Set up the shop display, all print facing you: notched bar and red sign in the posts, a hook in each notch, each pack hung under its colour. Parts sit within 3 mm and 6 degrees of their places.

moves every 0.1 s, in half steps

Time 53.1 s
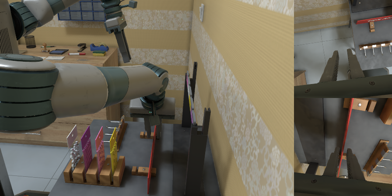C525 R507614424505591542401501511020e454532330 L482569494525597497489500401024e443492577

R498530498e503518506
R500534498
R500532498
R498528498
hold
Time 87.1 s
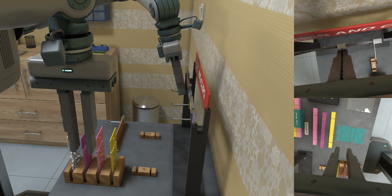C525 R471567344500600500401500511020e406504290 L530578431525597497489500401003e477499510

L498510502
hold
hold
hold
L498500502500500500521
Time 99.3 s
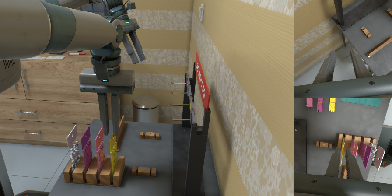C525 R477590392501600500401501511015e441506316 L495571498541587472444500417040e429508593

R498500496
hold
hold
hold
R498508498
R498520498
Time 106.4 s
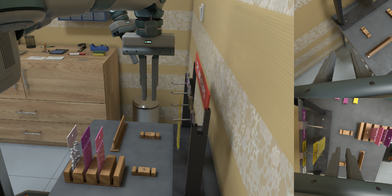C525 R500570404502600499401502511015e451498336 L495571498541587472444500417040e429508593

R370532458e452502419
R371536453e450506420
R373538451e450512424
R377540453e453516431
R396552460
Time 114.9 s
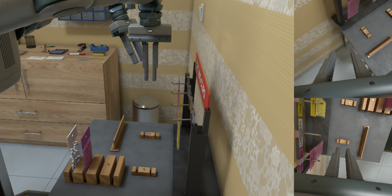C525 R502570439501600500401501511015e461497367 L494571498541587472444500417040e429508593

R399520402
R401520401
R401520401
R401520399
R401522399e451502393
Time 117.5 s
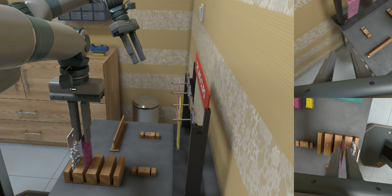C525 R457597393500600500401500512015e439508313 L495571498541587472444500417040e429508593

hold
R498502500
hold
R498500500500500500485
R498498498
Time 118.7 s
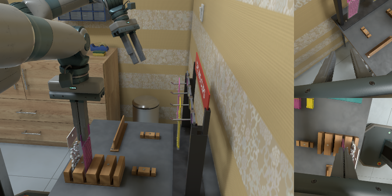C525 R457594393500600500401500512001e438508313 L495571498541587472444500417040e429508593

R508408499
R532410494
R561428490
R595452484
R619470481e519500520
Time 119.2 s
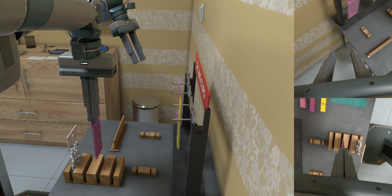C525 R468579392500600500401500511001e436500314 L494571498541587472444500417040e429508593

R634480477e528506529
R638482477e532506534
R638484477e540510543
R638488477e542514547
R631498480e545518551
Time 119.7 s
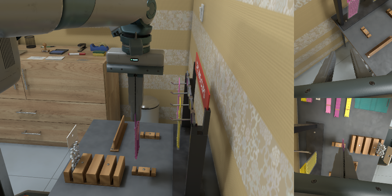C525 R497576387499600500401499512001e443501321 L495571498541587472444500417040e429508593

R617506484e543520551
R593508486
R565510490
R537506493
hold
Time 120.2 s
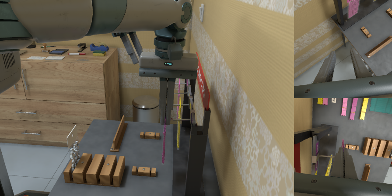C525 R513577385499600500401499512001e449504329 L495571498541587472444500417040e429508593

hold
hold
hold
R504502500502498498500
R508504501
R510504499
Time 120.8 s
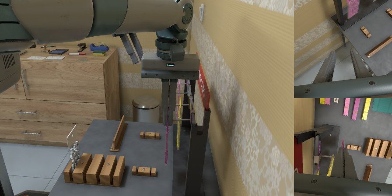C525 R515578385501600500401501511001e450505329 L495571498541587472444500417040e429508593

R510502499
R512504499
R516506498
R522506495
R528504495
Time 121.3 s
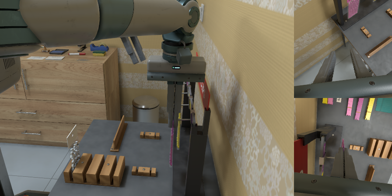C525 R518579385501600500401501511001e451506331 L495571498541587472444500417040e429508593

R530502494
R526500497
R516500498
R508498497
hold
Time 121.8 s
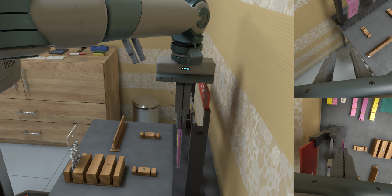C525 R523580385501600500401501511001e453507334 L495571498541587472444500417040e429508593

hold
hold
R498498498500500500514
hold
hold
hold
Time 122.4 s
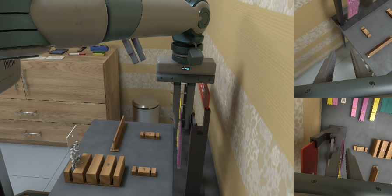C525 R523580385501600500401501511015e453507334 L495571498541587472444500417040e429508593

hold
hold
R496478500
R494458499
R488442499
R474440501
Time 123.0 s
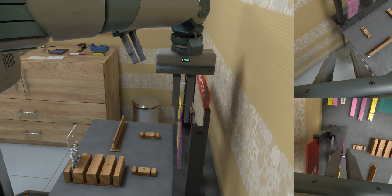C525 R522573385501600500401501511015e453505334 L495571498541587472444500417040e429508593

R440452505
R406470508e462468454
R378488509
R364500511
R359512515
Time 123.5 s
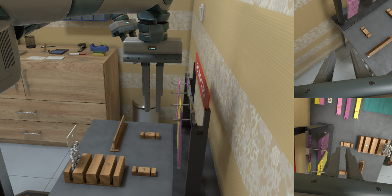C525 R502569387502600500401502511015e445499325 L494571498541587472444500417040e429508593

R357520518
R357526518e462498454
R357528518e467498462
R357530516e470498467
R359530517e477502475
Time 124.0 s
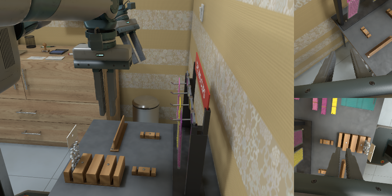C525 R473575391502600500401502511015e436497315 L495571498541587472444500417040e429508593

R359530517e481502480
R363532517e486502484
R381544515
R409556511
R442564507
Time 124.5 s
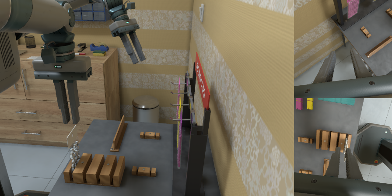C525 R449583394501600500401501511015e434498312 L494571498541587472444500417040e429508593

R470560504
R488542501
hold
hold
hold
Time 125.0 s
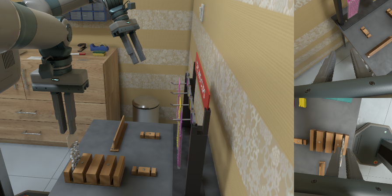C525 R447590394501600500401501511015e436504312 L495571498541587472444500417040e429508593

hold
hold
R498516500
R498532500500502500500
R498542500e513524506
R498540498
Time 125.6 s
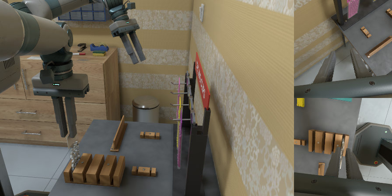C525 R447594395500600500401500511015e438506313 L495571498541587472444500417040e429508593

R498526498
hold
R498502500500500500500
hold
R498498500500500500485
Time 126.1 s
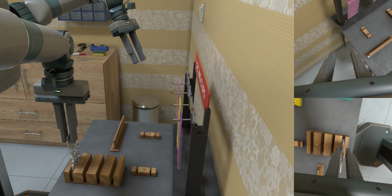C525 R447598395500600500401500511015e438508313 L495571498541587472444500417040e429508593

hold
hold
hold
hold
R498500498
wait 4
R498500498
hold
hold
R498482498
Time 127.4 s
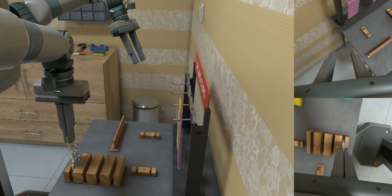C525 R447598395500600500401500511001e438508313 L495571498541587472444500417040e429508593

R498460498
R500428500
R506408503
R526412517e494444517
R552428530e512454535
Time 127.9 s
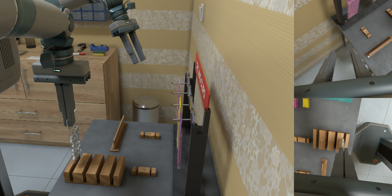C525 R449583396500600500401500512001e436500313 L494571498541587472444500417040e429508593

R580454547e537472558
R602472560e553488570
R615484568e560496581
R619488570
R621488570
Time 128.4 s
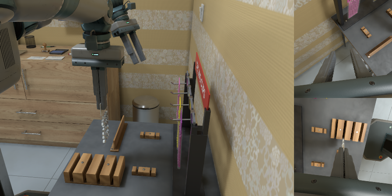C525 R472578409499600500401499511001e445496327 L495571498541587472444500417040e429508593

R621490570
R621490570
R621490570
R623492565
R622494559
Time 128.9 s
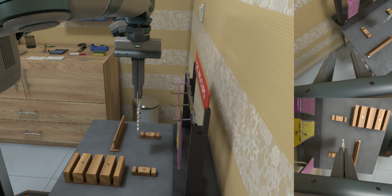C525 R497576423499600500401499511001e457499346 L495571498541587472444500417040e429508593

R618500542e538522592
R610506525
R590508507
R566510498
R537506493
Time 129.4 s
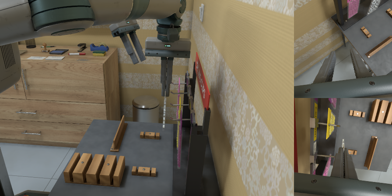C525 R517577428499600500401499511001e463504361 L495571498541587472444500417040e429508593

hold
hold
hold
hold
hold
R502500498
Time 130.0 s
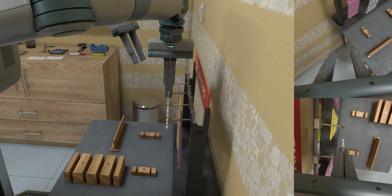C525 R518578427500600500401500511001e463504362 L495571498541587472444500417040e429508593

R506500499500498500500
R508502499
R508502499
R512504499
R516508496
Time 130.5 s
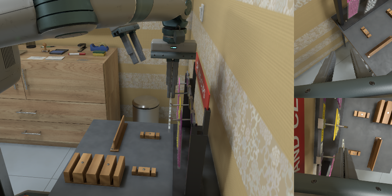C525 R521579428500600500401500511001e463505364 L495571498541587472444500417040e429508593

R522506495
R528504495
R528500495500500498500
R526500495
R516498496
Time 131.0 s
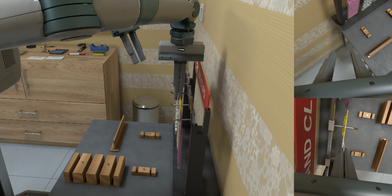C525 R526580427500600500401500511001e465507367 L495571498541587472444500417040e429508593

R508498497
hold
hold
hold
R498498498500500500514
hold
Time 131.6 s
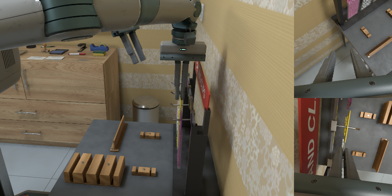C525 R527580427501600500401501510015e465508368 L495571498541587472444500417040e429508593

hold
hold
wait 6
R498478498
R496458499
R488440499
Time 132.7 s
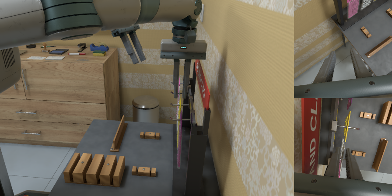C525 R527577427500600500401500510015e465507368 L495571498541587472444500417040e429508593

R474438499
R444450501
R411464501500500500525
R383472496e474460437
R370472488e467456428
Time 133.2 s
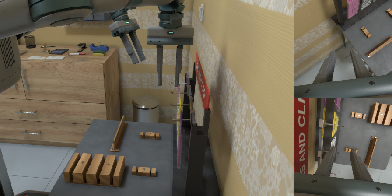C525 R515568427501600500401501510040e461499361 L495571498541587472444500417040e429508593

R366466474
R371464466
R391468465
R418476470
R451486482
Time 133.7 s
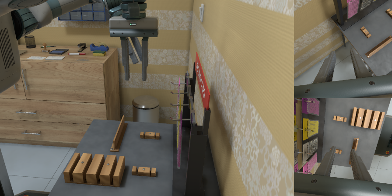C525 R492562422502600500401502510040e453490346 L494571498541587472444500417040e429508593

hold
R490498497
hold
hold
hold
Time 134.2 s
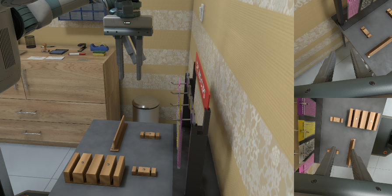C525 R489561421501600500401501510040e452490344 L495571498541587472444500417040e429508593

hold
hold
hold
R498498498
hold
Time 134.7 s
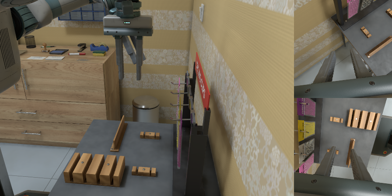C525 R489561421500600500401500510040e452490344 L495571498541587472444500417040e429508593

done
